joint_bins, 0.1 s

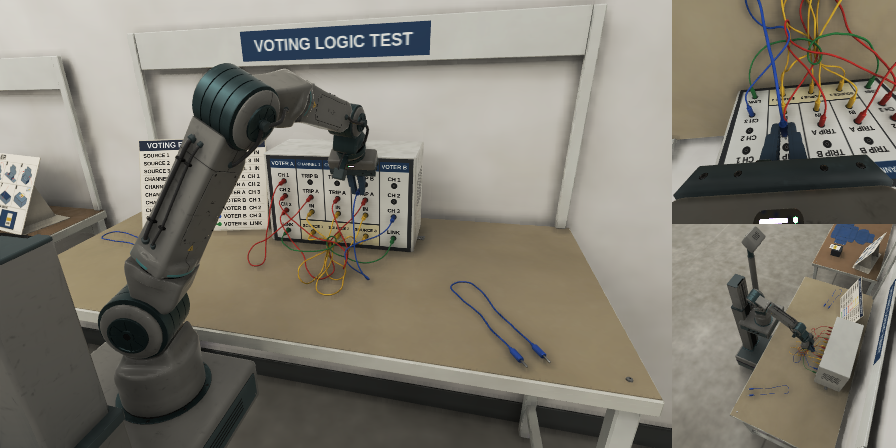R joints -102 -28 -115 96 -19 43 -13, 585 -240 209, 51 2 -86, -2 100 1, 11. Torso joints 453. Base. Camera -413 -493 544, 88 28 -39, 29 -96 -4

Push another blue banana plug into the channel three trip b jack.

126 126 127 126 127 129 128 1 128 128 128 128
